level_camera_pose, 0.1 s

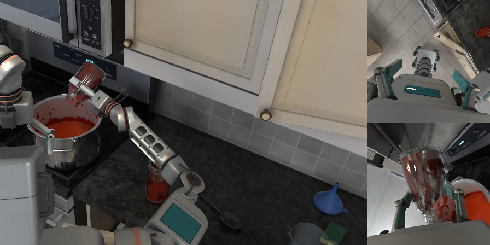R -312 864 1310, -73 0 69, 42 80 44, 95. L -363 747 790, 0 100 0, 98 0 18, 144. Camera 2115, 6 60 79, 99 -10 0
R422716577427500569542580544095 L409687447500600500598500518144

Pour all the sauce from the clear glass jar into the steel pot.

R421716576427499569545575549075
